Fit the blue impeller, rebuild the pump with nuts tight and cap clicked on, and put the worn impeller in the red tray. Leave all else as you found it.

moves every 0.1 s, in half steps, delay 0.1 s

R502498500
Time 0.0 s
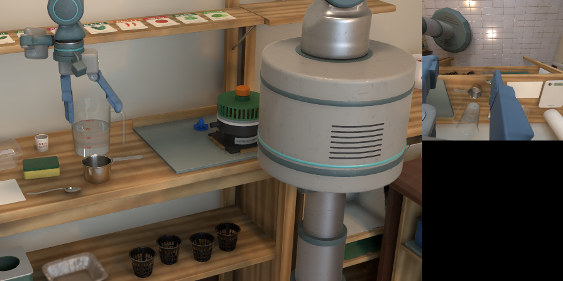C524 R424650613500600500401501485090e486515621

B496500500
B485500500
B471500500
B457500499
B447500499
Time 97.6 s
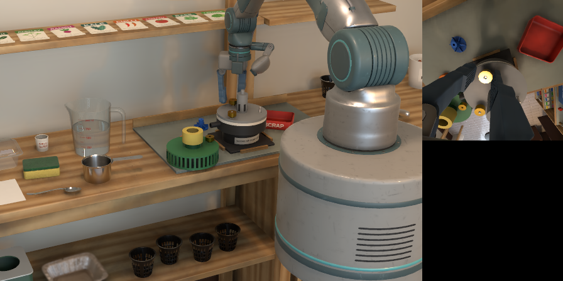C524 R521690744500600499596500473033e545565674

R494498488500616500500
R490498490500616500500
R488496493499616502500
R487496494499616502500
R486496497500616500500
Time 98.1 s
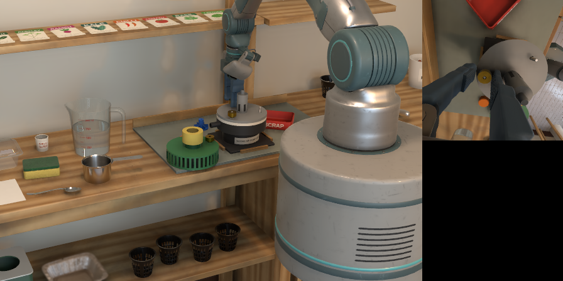C524 R518690741500600500523500403033e544563673

R486498502498616500500
R487498505498616502500
R490498508501616502500
R494496509500616500500
R496496510500616500500
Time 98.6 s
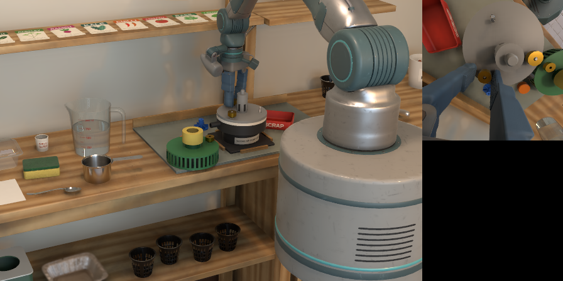C524 R515690742500600500426500432033e542565673

R498498511500616500500
R500496513502606501496
R505498507500564502500
R508498499500522502487
hold
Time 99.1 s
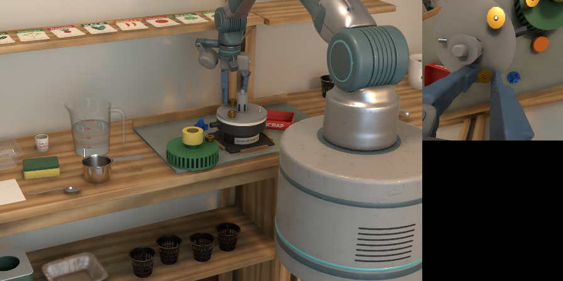C524 R514690746500600500401500517029e541568674

R504496497
R504496497500500498500
R503496495500490498493
R502496491500448500504
R504496487500406500500
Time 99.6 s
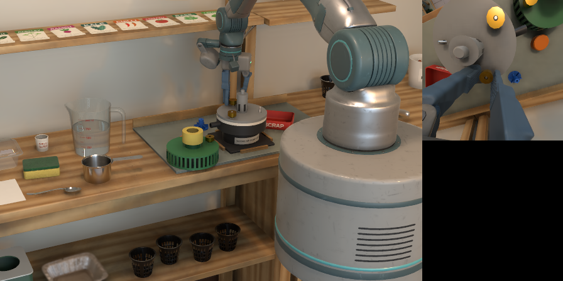C524 R514690745500600500401500516024e542568674

R508496486502386498500
R508496487500384498500
R511496489501384498500
R511496491500384500500
R513496493501384499500
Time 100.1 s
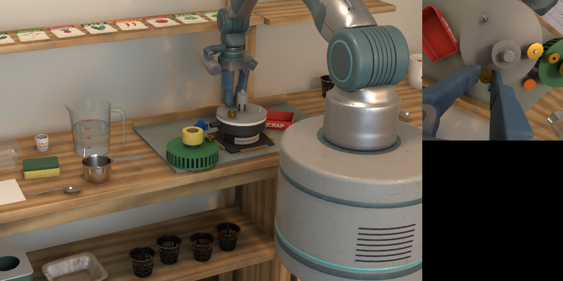C524 R515690743500600500423500436024e542565673

R514496496501384497500
R515496499501384497500
R514496500502382498500
R514496503502382500500
R511496506503384499500
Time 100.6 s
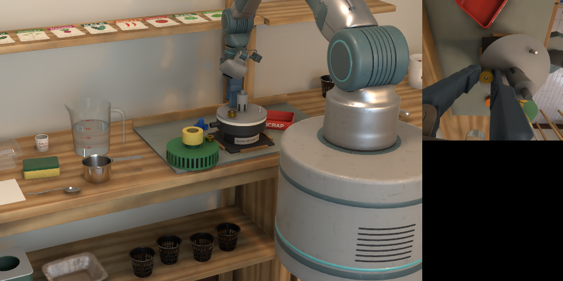C524 R518690742499600499530500404024e544564673

R509496508503384499500
R509496508503384500500
R506496508503384500500
R504498509502394499500
R501498504502436500500
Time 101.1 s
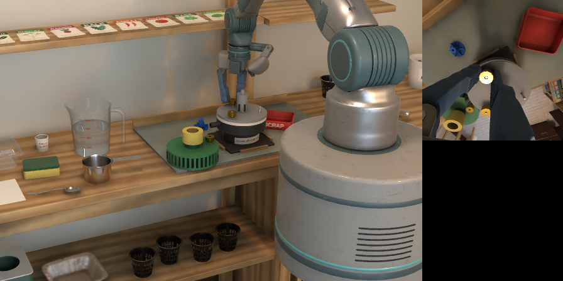C524 R520690744500600499595500469024e545565674

R502498500
hold
R502498498500500500500
hold
R502496498
R502492498
R502488498
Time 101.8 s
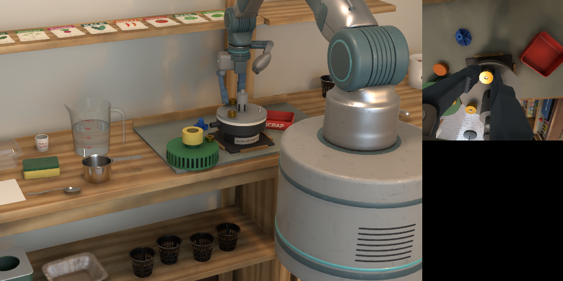C524 R520690745500600500600500508024e545566675

R500486498
R500486496
R502486498
R502488498
R502488498
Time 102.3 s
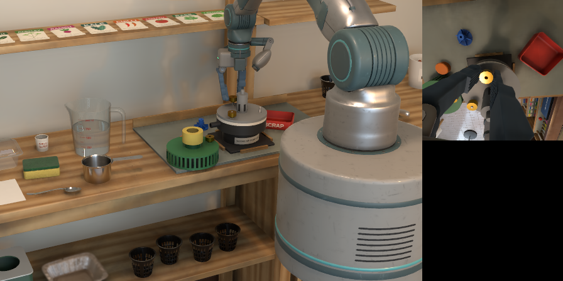C524 R520688745500600500600500508024e545564674

R502488498
R502490498
hold
hold
hold
R502488496
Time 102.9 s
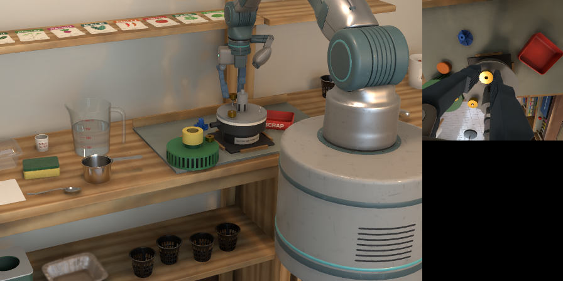C524 R520686745500600500600500508024e545563674

R500480496
R494482496500510500500
R485492491500524500500
R471498482500544502500
R456498476500564502500
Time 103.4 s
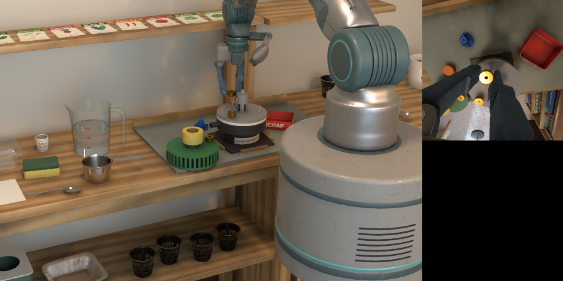C524 R518684744500600500600500496024e544562673

R445496471500578500500
R442496468498586500500
R439498466498590501500
R441500467498590501500
R446508470500584500500
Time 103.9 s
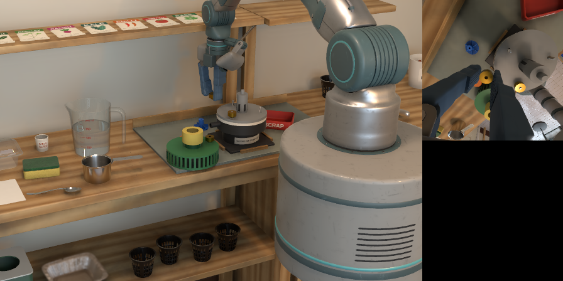C524 R503684737500600500570500429024e537561669

R452520473500574503500
R466542479501554503500
R480560486499534502500
R492570493500516500500
R499574496
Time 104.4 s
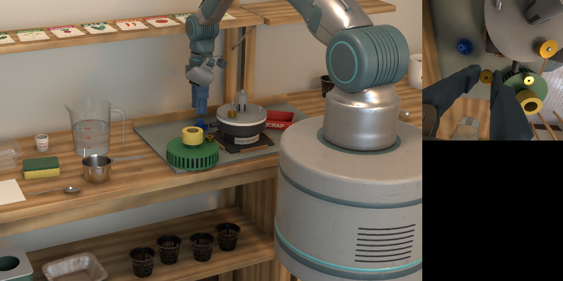C524 R493695732500600499526499404024e529567668

R503572497
R503568497
R502552499
R502536499
R502518499
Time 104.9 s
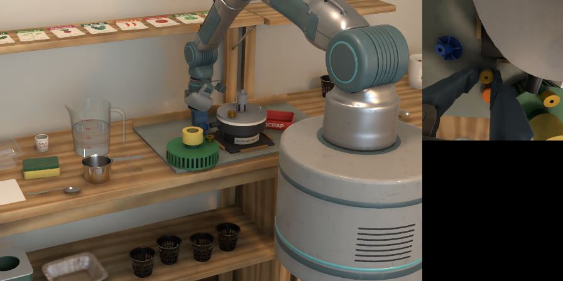C524 R493712731500600500526500403024e527581671

R502508499
hold
hold
R501498498500502500500
hold
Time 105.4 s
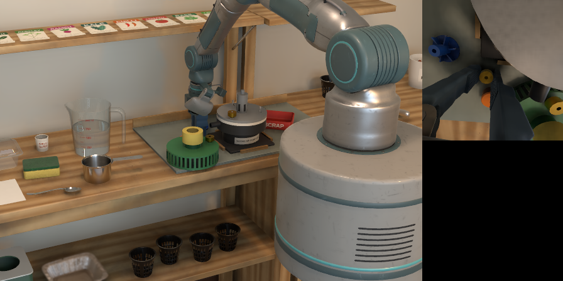C524 R493714731500600500526500403024e527583672

hold
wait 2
R502498499500500500510
R502498499500500500509
hold
hold
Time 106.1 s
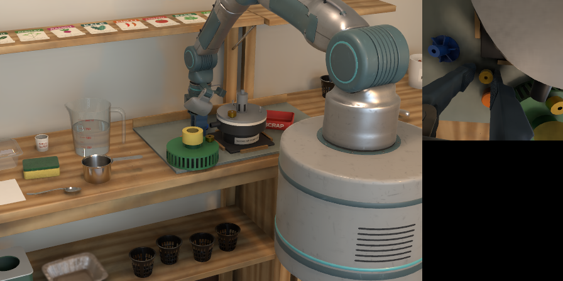C524 R493715732500600500525500403034e526584672

R503496495
R504496491
R504490491
R503480495
R501462498
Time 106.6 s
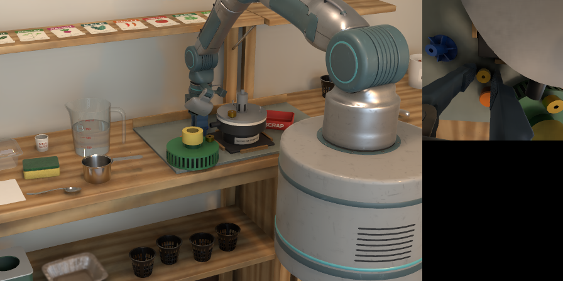C524 R493714730500600500525500403033e527582672

R501442498
R502424499
R502412499
R502410499499504502500
R505416497500514500500
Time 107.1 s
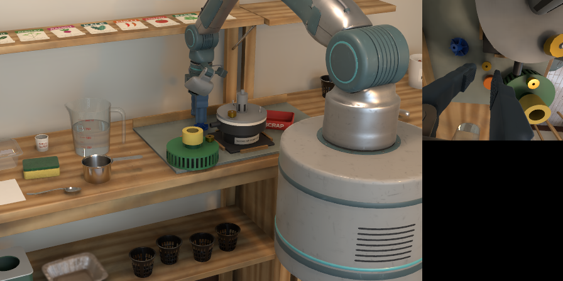C524 R493697730500600500525500403033e528570669

R509434496500532500500
R513454495498554500500
R519474495498570500500
R520488497500580500500
R519496494500584500500
